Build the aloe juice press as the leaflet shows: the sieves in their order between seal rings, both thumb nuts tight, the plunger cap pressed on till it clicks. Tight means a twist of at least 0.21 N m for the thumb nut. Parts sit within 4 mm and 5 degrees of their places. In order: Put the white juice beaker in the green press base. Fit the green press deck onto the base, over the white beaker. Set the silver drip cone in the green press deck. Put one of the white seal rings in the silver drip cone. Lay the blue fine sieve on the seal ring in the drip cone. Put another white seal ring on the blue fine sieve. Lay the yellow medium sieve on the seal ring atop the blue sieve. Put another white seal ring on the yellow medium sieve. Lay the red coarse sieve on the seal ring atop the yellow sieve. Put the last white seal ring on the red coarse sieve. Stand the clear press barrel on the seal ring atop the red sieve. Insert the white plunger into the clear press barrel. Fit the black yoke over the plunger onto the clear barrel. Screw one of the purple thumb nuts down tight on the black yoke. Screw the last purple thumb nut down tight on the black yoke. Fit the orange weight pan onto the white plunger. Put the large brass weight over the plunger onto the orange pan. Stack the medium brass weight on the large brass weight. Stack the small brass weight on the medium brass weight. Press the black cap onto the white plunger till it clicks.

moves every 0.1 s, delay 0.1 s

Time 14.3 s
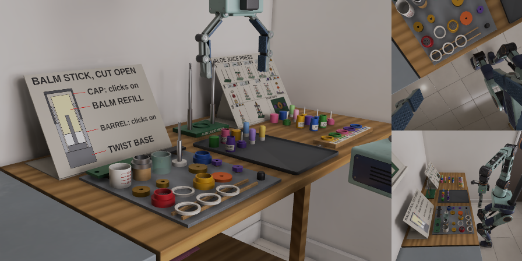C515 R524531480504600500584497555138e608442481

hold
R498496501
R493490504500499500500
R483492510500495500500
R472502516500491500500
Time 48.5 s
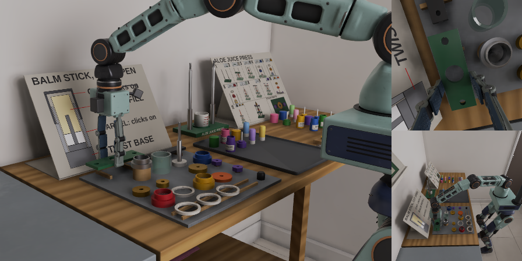C515 R448594537499600500574501432056e521490501

R500488500
R501495500
hold
R500499500
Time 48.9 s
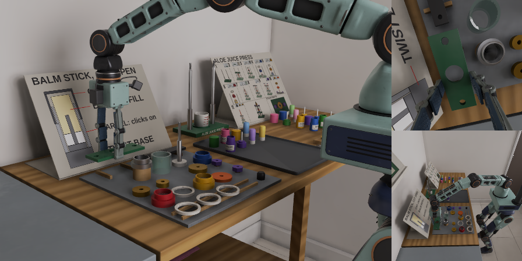C515 R448590537500600500574500432056e521487500

hold
R500497500
R500489500
R500477499
R501464498
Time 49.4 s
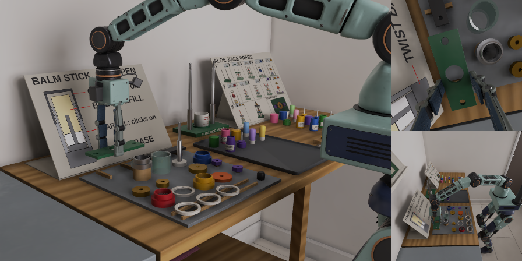C515 R448587537500600500574500432056e521486500

R502455498
R502451497
R502451496
R501449496
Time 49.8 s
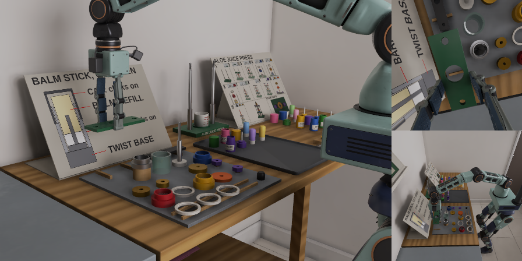C515 R448567536500600500574500432056e525476498

R502449496
R502451496
R501453496
R501460496
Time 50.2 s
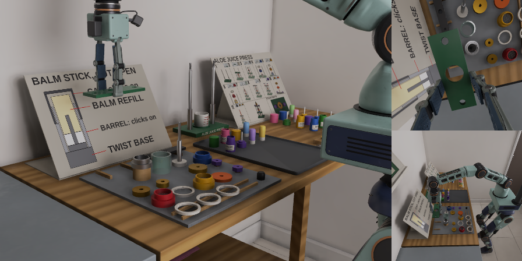C515 R449545534500600500574500432056e528467497

R501469497500499500500
R501480498
R501491499
hold
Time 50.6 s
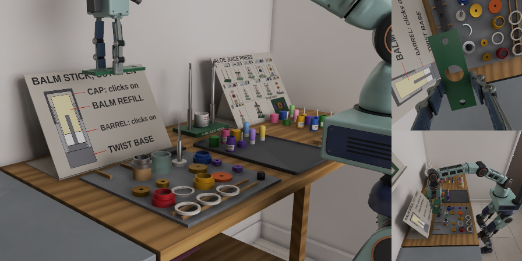C515 R449534533500600500574500433056e530464496

R500499500
hold
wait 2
B500497500
B500493500
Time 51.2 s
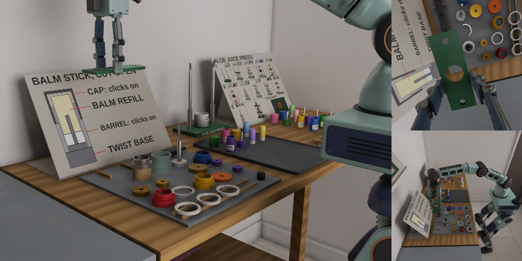C515 R449533533500600500574500433056e530464496

B500490500
B500487500
B500484500
B500481500
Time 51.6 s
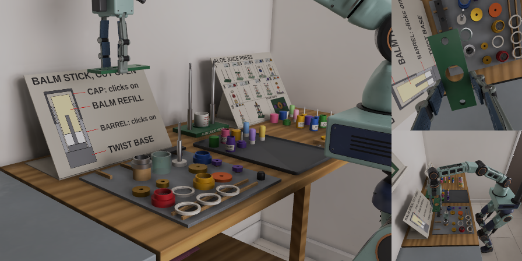C515 R452533536500600500574500433056e532465499

B500478500
B500475500
B500473500
B500471500
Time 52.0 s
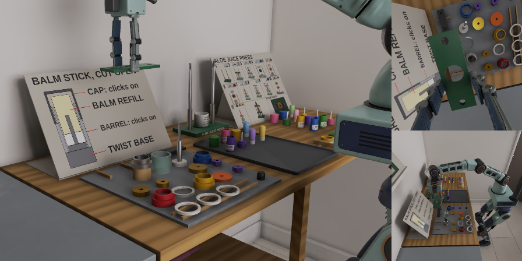C515 R459533544500600500574500433056e539465506

B500469500
B500467500
B500465500
B500464500
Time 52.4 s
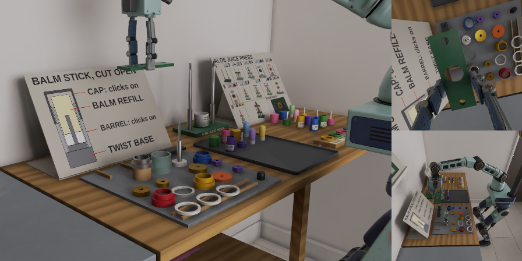C515 R469533554500600500574500433056e548465516

B500463500
B500463500
B500462500
B500461500
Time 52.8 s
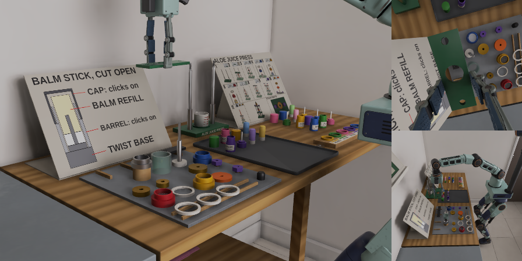C515 R480533567500600500574500433056e559465529

B500461500
B500462500
B500463500
B501464500
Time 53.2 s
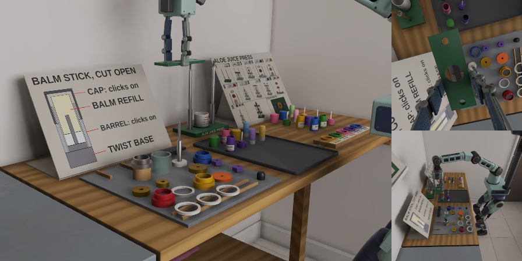C515 R491533579500600500574500433056e570464541

B501465500
B500467500
B500468501
B500470501
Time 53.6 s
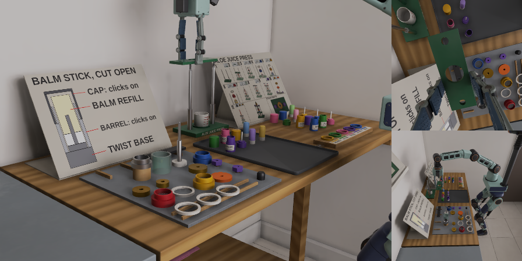C515 R501533591500600500574500433056e580465553

B500472500
B500475499
B500478500
B500481500
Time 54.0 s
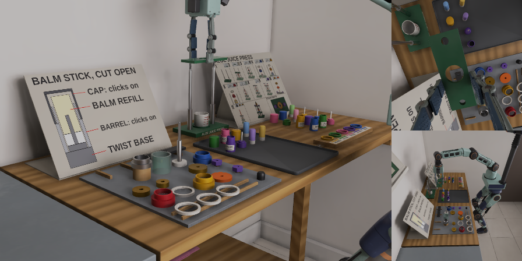C515 R509533600500600500574500433056e589464562

B500484500
B500487500
B500490500
B500493500
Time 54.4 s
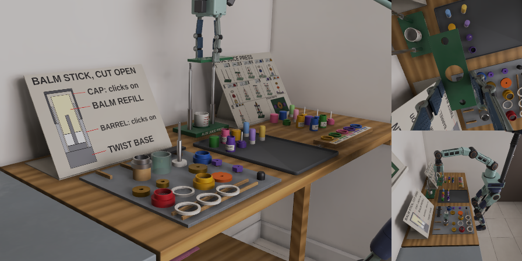C515 R514533605500600500574500433056e594464568

B500496500
B502497500
B508494500
B516487500
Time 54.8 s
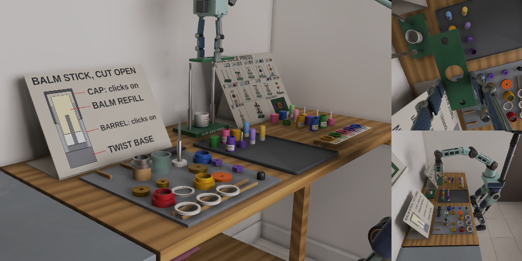C515 R515533606500600500574500433056e595464570

B523480500
B530474500
B535470500
B539467500
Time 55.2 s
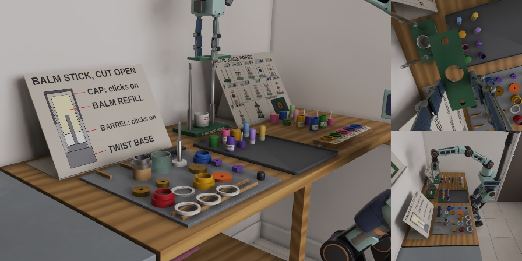C515 R513533621500600500574501433056e593464582

B540467500
B538468500
B536470500
B531473500
